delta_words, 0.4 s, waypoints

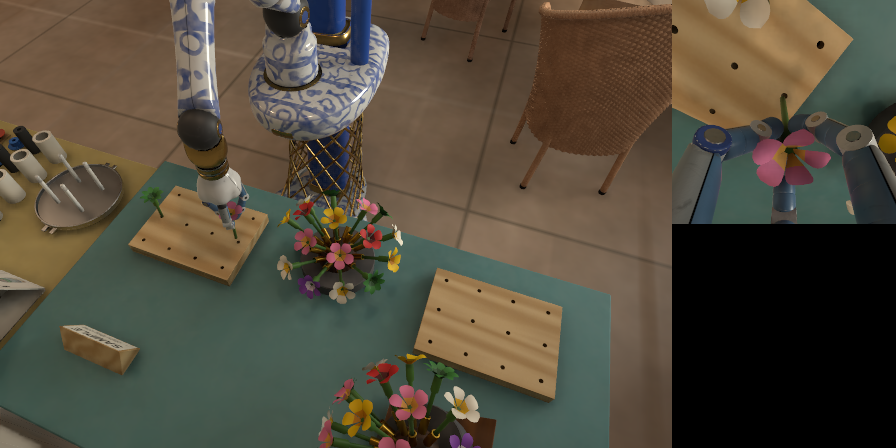R -245 745 567, -1 100 -1, 95 0 -31, 8, tips 0 -9 145, 11 6 146, -12 7 146. Base. Camera 867, -1 81 59, 100 1 0

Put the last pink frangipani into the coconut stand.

R right 56 up 114 away 21 tipnear 1 close 8t500503498i487496494m513496494 B500500500
